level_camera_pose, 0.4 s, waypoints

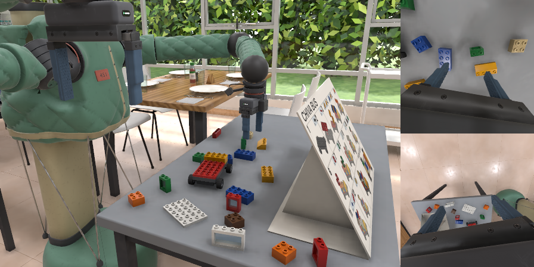R -148 89 449, 0 100 0, -95 0 33, 107. L 169 342 1009, 0 100 0, 59 0 81, 82. Base. Camera 1154, -1 32 95, 100 2 0
R463522362500600500405500533107 L542586502500600500559500581082 B500500500

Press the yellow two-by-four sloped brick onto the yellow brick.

L552591513500600500522500597082
